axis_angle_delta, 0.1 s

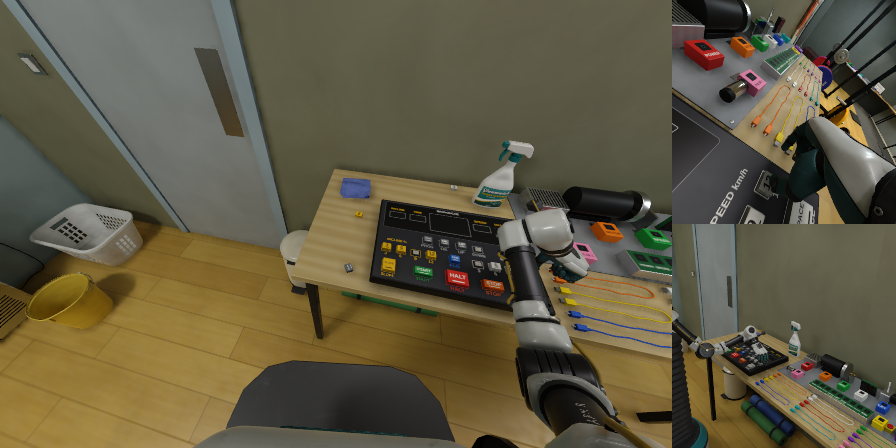R 435 -572 78, 1 -7 -100, -13 -99 7, 24, tips 14 19 124, 15 74 125, 6 43 74, -10 40 66, -21 39 60. Base. Camera 71 5 650, 67 4 -74, 5 -100 0

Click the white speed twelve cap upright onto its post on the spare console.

position: -0.3 0.0 -0.5; rotation: -0.56 0.82 -0.10 1.5; gripper: 0.0; thumb: 0.2 2.2 -0.4; index: 0.2 -2.3 -0.5; middle: 0.0 0.0 -0.3; ring: 0.0 0.0 -0.3; little: 0.0 0.0 -0.3
base: 0.0 0.0 0.0
